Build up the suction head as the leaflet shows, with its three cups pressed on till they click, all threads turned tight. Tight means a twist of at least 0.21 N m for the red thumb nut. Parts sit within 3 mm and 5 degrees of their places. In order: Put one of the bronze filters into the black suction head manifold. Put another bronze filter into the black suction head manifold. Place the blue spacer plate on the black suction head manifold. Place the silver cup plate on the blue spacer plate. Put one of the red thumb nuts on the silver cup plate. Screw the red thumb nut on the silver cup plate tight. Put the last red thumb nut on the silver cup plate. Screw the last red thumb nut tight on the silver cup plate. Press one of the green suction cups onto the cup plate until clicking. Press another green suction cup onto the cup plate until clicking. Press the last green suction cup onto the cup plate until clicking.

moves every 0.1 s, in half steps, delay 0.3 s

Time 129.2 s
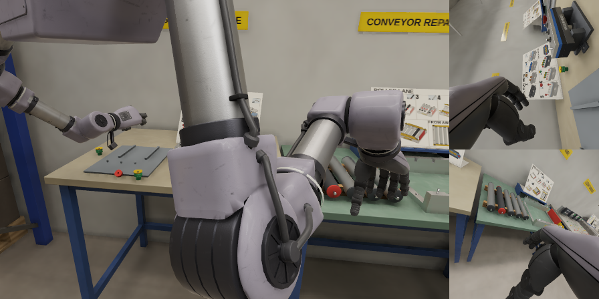C519 R572568373500600500571500571096t515488623i526605624m505606625r484606622l460602603e501537298 L408571509488544589412538470037t515479624i523427626m505426625r489460566l473462559e339507425

L469568406469524511500
L462562414470520513500
L464550428473516513500
L471536448481512510500
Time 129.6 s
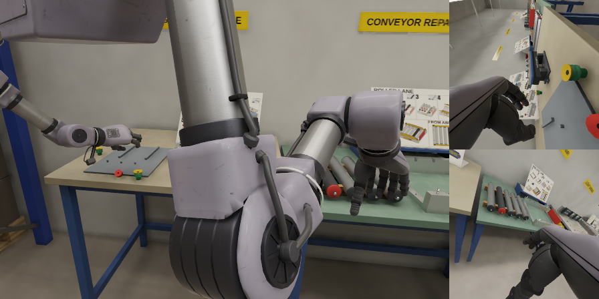C519 R572568373500600500571500571096t515488623i526605624m505606625r484606622l460602603e501537298 L406587488505561579405528484037t515479624i523427626m505426625r489460566l473462559e335501422

L480522466487508507500
L489512483
hold
hold
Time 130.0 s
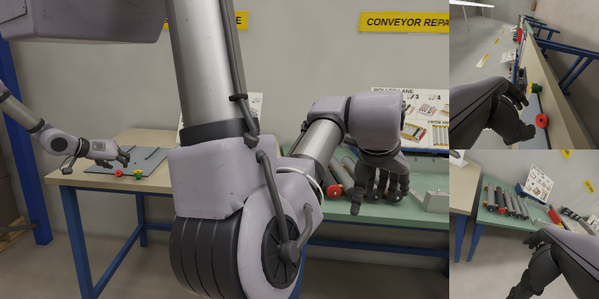C519 R572568373500600500571500571096t515488623i526605624m505606625r484606622l460602603e501537298 L399597474507573568402518491037t515479624i523427626m505426625r489460566l473462559e333497422

hold
hold
hold
L502500501
hold
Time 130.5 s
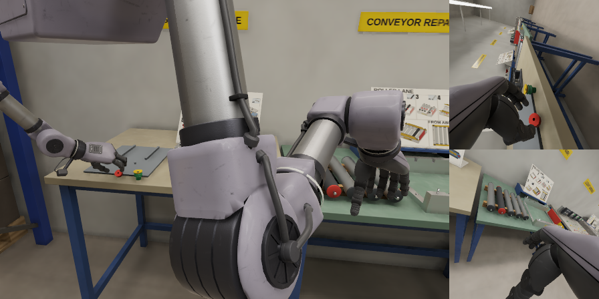C519 R572568373500600500571500571096t515488623i526605624m505606625r484606622l460602603e501537298 L399598473507574566402517491037t515479624i523427626m505426625r489460566l473462559e333497422

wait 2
L500506504
L501514512
L501522519501500498500
L504526522t500499500i500503499m500501500
L503524520t500496500i499506499m500504500
L503518515
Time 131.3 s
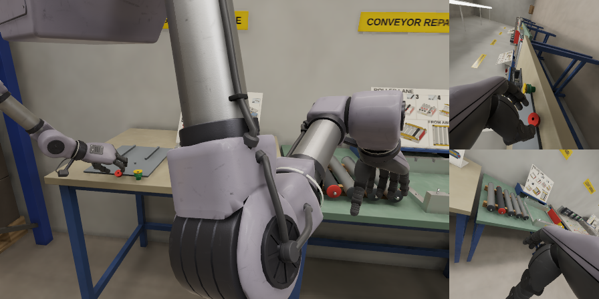C519 R572568373500600500571500571096t515488623i526605624m505606625r484606622l460602603e501537298 L399600474507574566402517491037t515479624i523427626m505426625r489460566l473462559e334499422

L501508507t500496500i500504500m500504500
Lt500497500i500503500m500504500
Lt500497500i500503500m500504500
Lt500497500i500503500m500504500
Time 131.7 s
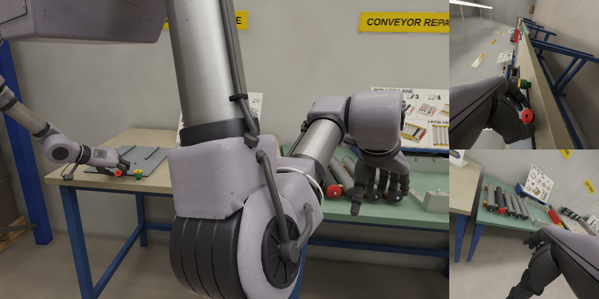C519 R572568373500600500571500571096t515488623i526605624m505606625r484606622l460602603e501537298 L400605479508574567402518491029t515476624i522433625m505430625r489460566l473462559e337504422

Lt500496500i500503500m500504500
Lt500501500i500499500m500504500
Li500498500m500504500
Lt501495499i500502500m500501500
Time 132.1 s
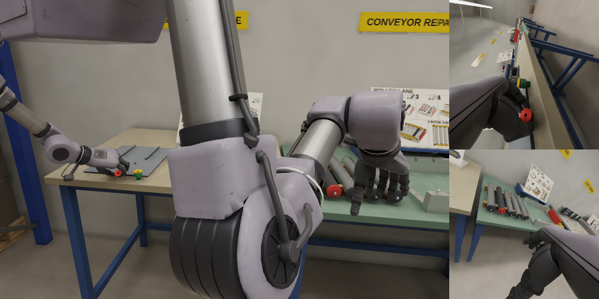C519 R572568373500600500571500571096t515488623i526605624m505606625r484606622l460602603e501537298 L399605479508574567402518491023t515473624i522435625m505435625r489460566l473462559e337504422

Lt501487497i500505499m500502498r500500498l500500498
Lr500500497
Lt500490498m500504498l500500497
Lt501490498i500506499m500506499r500500497
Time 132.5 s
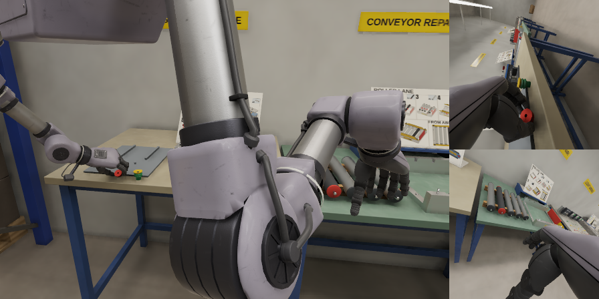C519 R572568373500600500571500571096t515488623i526605624m505606625r484606622l460602603e501537298 L399605479508574567402518491022t515473624i522435625m505437625r489460566l473462559e337504422

Lm500506498r500500497l500500498
Lt501488497i499507498m500507498l500500498
Lr500500497l500500498
Ll500499498
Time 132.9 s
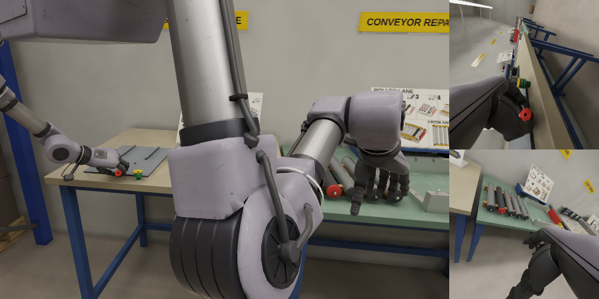C519 R572568373500600500571500571096t515488623i526605624m505606625r484606622l460602603e501537298 L399605479508574567402518491020t515471624i522436625m505436625r489460562l473462556e337504422

Lt501487496r500499497l500499498
L502498501t502486496l500499498
L504488502498494499500m500507497r500499498l500499498
L507476504497486501500i499507498r500499498
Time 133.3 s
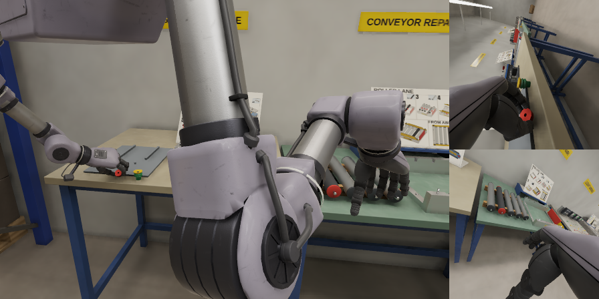C519 R572568373500600500571500571096t515488623i526605624m505606625r484606622l460602603e501537298 L399605479508574567402518491020t515471624i522436625m505436625r489460559l473462554e337504422

L514470508493476501500t501486496r500499499l500499499
L523470512491466500500t501484496i499508498m500508497r500499499
L526470514491462500500
L528472515490460497500
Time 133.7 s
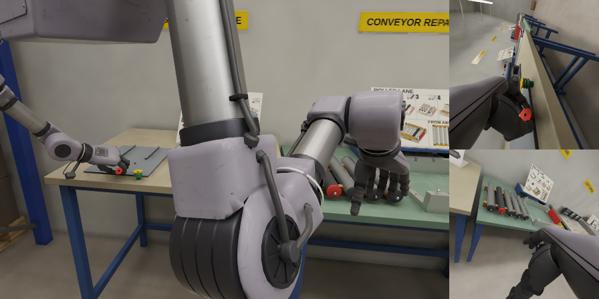C519 R572568373500600500571500571096t515488623i526605624m505606625r484606622l460602603e501537298 L400601479503575566403517484020t515471624i522436625m505436625r488458556l472460551e336502421

L529476518491458495500t502484495
L532478522493458496500
L534480521490458497500
L537480524490454497500
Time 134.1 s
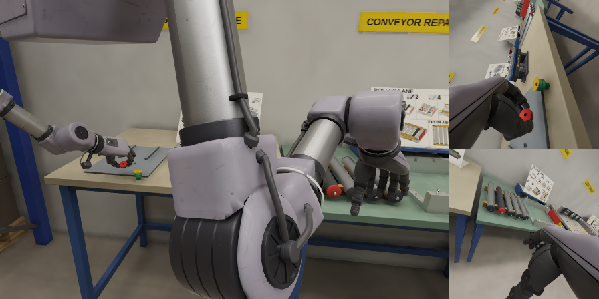C519 R572568373500600500571500571096t515488623i526605624m505606625r484606622l460602603e501537298 L405595482486581557412516456019t515471624i522437625m505436625r488457556l472460551e340510408

L548474533488438493500
L561468539484422487500
L569464544484414483500
L567462545487414482500
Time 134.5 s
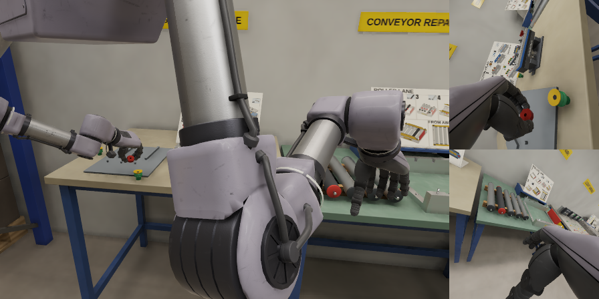C519 R572568373500600500571500571096t515488623i526605624m505606625r484606622l460602603e501537298 L411592486474585546428515433019t515471624i522436625m505436625r488457556l472460551e352522397

L562462545490412481500
L562462545493410478500
L562462545498412478500
L560462544501412478500
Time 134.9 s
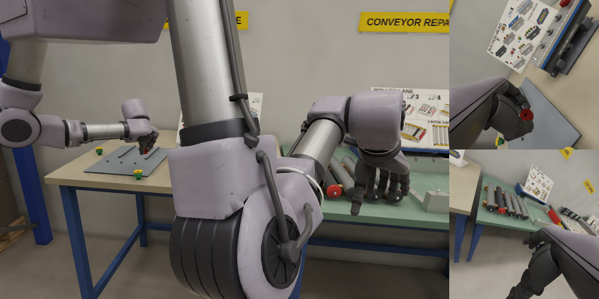C519 R572567373500600500571500571096t515488623i526605624m505606625r484606622l460602603e500537298 L423585494467593518479511403019t515471624i522436625m505436625r488457556l472460551e382539400

L560462541504414480500
L560464541508414481500
L561474539512414482500
L557486537513420484500
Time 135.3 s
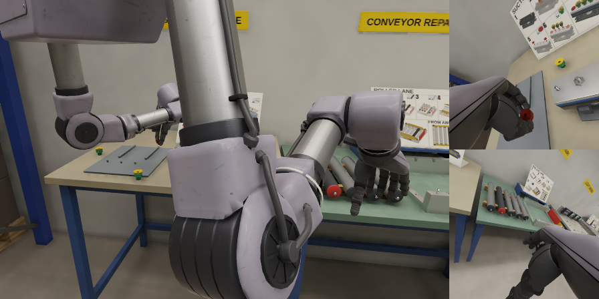C519 R572567373500600500571500571096t515488623i526605624m505606625r484606622l460602603e500537298 L439577503482598495550505413019t515471624i522436625m505436625r488457556l472460551e414543421

L537502524510440490500
L518514512508460493500
L505514503504482497500
hold
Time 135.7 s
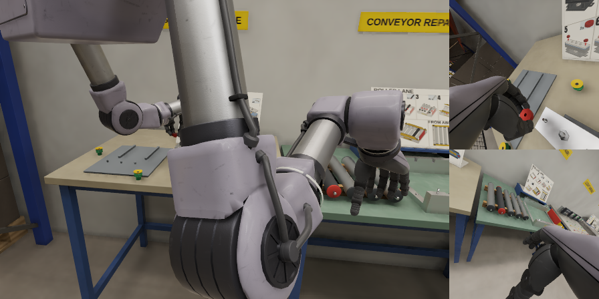C519 R572568373500600500571500571096t515488623i526605624m505606625r484606622l460602603e500537298 L452573511498600497590501457019t515471624i522436625m505436625r488457556l472460551e431537435

hold
hold
hold
L500504500502500501500
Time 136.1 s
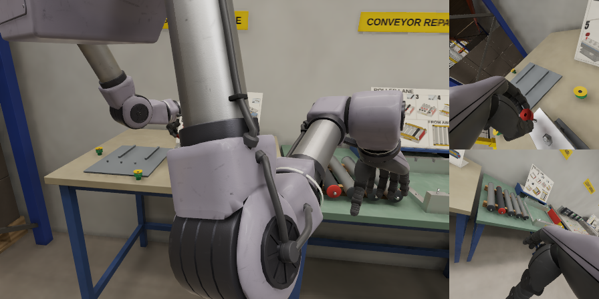C519 R572568373500600500571500571096t515488623i526605624m505606625r484606622l460602603e501537298 L453575512500600500595500468019t515471624i522436625m505436625r488457556l472460551e432537437

L500510500
L500512500502500501500
L500510500
L500512500502500501500
L500512500
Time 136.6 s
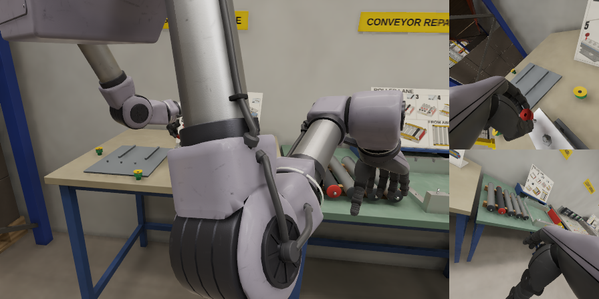C519 R572568373500600500571500571096t515488623i526605624m505606625r484606622l460602603e501537298 L453577512499600500595501468019t515471624i522436625m505436625r488457556l472460551e432537436

L501512498502500501500
L500512500
L500512500
L500512500
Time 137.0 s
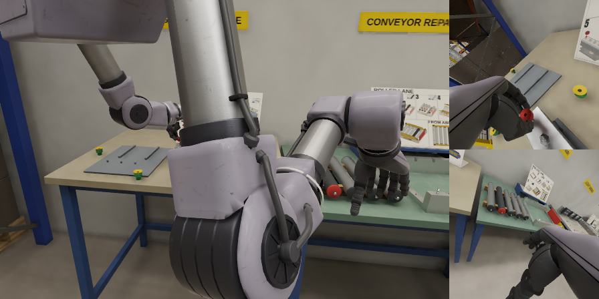C519 R572568373500600500571500571096t515488623i526605624m505606625r484606622l460602603e501537298 L453579512499600501595502468019t515471624i522436625m505436625r488457556l472460551e432537436

L500510500
L500510500
hold
L500500500
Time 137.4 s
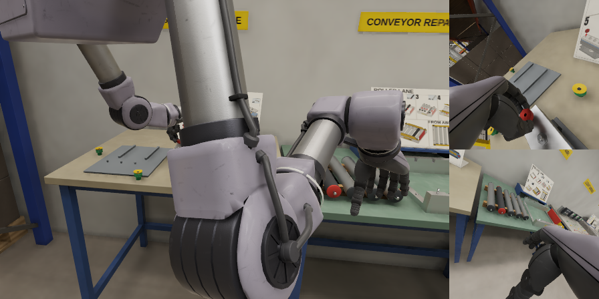C519 R572568373500600500571500571096t515488623i526605624m505606625r484606622l460602603e501537298 L453582512499600502595502468019t515471624i522436625m505436625r488457556l472460551e432537435

hold
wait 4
L500502500501548498500
L500502500499598497500t502481494i499510497m500510496
L498502499500618500500t503480494
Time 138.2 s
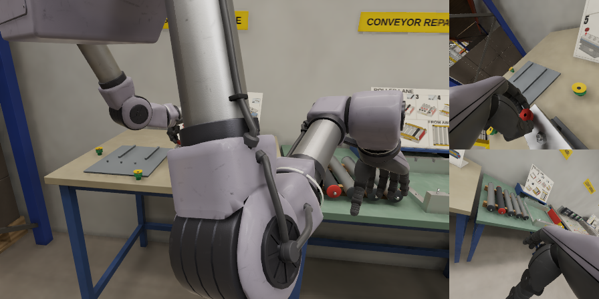C519 R572568373500600500571500571096t515488623i526605624m505606625r484606622l460602603e501537298 L453582512499600502595502468019t515471624i522437625m505436625r488457556l472460551e432537435

L499502502499622502500
L498502499499622502500
L497502501500620500500
L497502501500622500500
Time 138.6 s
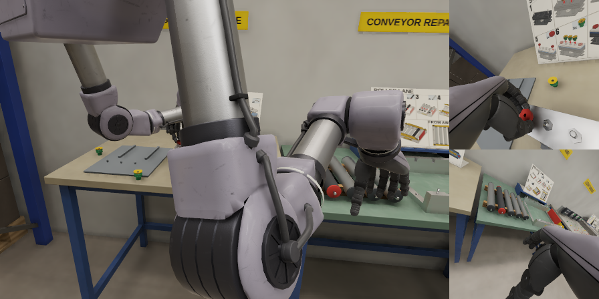C519 R572567373500600500571500571096t515488623i526605624m505606625r484606622l460602603e501537298 L453582512500600501553501415019t515471624i522437625m505437625r488457556l472460551e421542426

L498502499501622498500
L498502499501622498500
L497502501499620497500
L497504501498620499500
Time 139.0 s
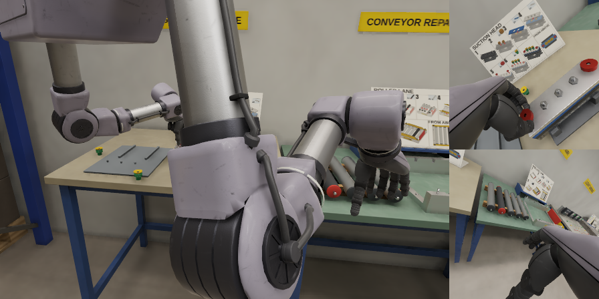C519 R572568373500600500571500571096t515488623i526605624m505606625r484606622l460602603e501537297 L453582512499600500458500409019t515472624i522438625m505438625r488457556l472460551e393541426

L497504501500620500500
L497504501498622499500
L497504501498620499500
L498504504498620499500
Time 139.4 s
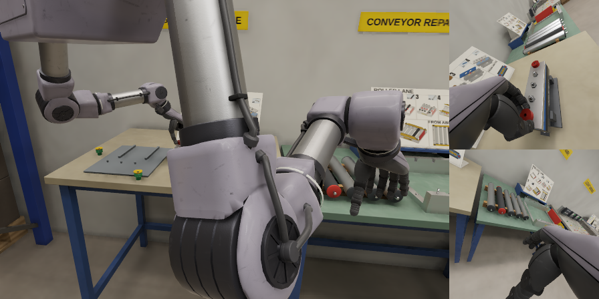C519 R572568373500600500571500571096t515488623i526605624m505606625r484606622l460602603e501537298 L453582512499600501403499475019t516472624i522438625m505438624r488457556l472460551e379531444

L499504502498622499500t499484496i500507498m500506498
L499504502498622499500t499495499i500503499m500502499
L499504502499614502500t500501500i500501500m500501500
L502502501499572502500i500501500m500501500
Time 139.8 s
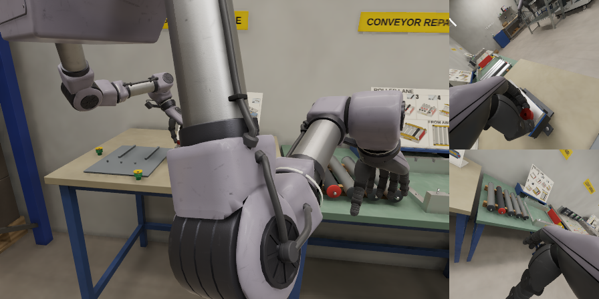C519 R572568373500600500571500571096t515488623i526605624m505606625r484606622l460602603e500537298 L453582512500600501419499559019t516471624i522437625m505437625r488457556l472460551e396527459

L501502498499528502500t500502500i500501500m500500499
L498502499499506502500i500500499m500499500
Lt500503500i500498500m500496500
Lt499506500i501493500m500493501r500501503l500501502
